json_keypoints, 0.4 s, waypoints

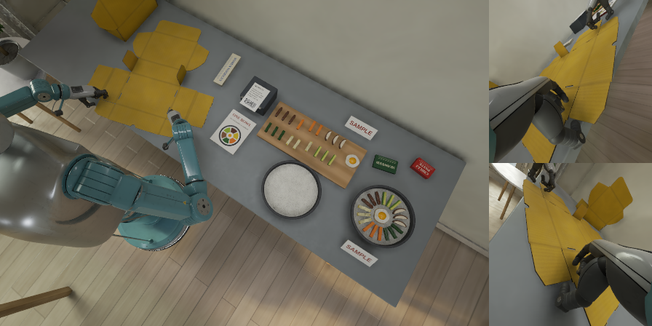R 400 -191 5, 10 10 -99, 70 70 14, 29, tips 16 17 107, 16 77 108, 6 44 74. L 401 199 5, 10 -10 -99, -70 70 -14, 28, tips 16 -17 106, 16 -77 108, 6 -44 75. Base. Camera 63 -655 1066, 24 12 -96, 31 -95 -5
{"right": {"points": [387.9, -202.5, 124.1, 382.8, -207.6, 1.9, 416.9, -173.7, 8.7], "thumb": [16.4, 16.9, 106.6], "index": [16.1, 76.9, 107.8], "middle": [6.2, 43.8, 74.3]}, "left": {"points": [388.6, 211.6, 124.2, 383.9, 216.0, 2.0, 417.4, 182.5, 8.9], "thumb": [15.6, -17.4, 106.4], "index": [16.3, -76.9, 107.6], "middle": [6.2, -43.7, 74.7]}, "base": [0.0, 0.0, 0.000]}

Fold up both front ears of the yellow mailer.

{"right": {"points": [387.8, -202.0, 118.5, 382.5, -207.1, -3.7, 416.5, -173.3, 3.0], "thumb": [15.5, 17.0, 106.5], "index": [16.1, 77.0, 107.8], "middle": [6.2, 43.8, 73.7]}, "left": {"points": [389.3, 211.8, 118.0, 384.3, 216.2, -4.2, 417.9, 182.6, 2.7], "thumb": [16.6, -16.4, 106.3], "index": [16.1, -77.0, 106.9], "middle": [6.3, -43.7, 74.8]}, "base": [-0.1, -0.3, 0.000]}
